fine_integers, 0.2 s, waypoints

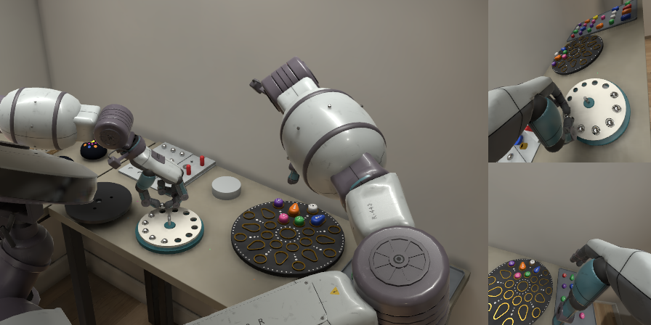R 791 27 279, 0 0 -100, 100 0 0, 119, tips 21 -14 152, 30 130 154, 6 130 155. L 601 378 37, -6 4 -100, -88 46 7, 1, tips 24 -43 133, 27 -73 135, 9 -55 81. Camera 20 -719 962, 51 67 -54, 80 -60 2
79081,2731,27904,-22217,-22202,10,11900,2127,-1355,15192,2995,12957,15361,573,13025,15452,60077,37795,3672,16113,-26545,-991,106,2404,-4265,13277,2684,-7285,13507,893,-5537,8092

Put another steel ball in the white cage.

79076,2719,27908,-22221,-22200,16,11900,2125,-1353,15192,2996,12954,15362,572,13023,15453,60040,37852,2863,15952,-26541,-988,32,2428,-4543,13172,2734,-6986,13371,894,-5547,8094
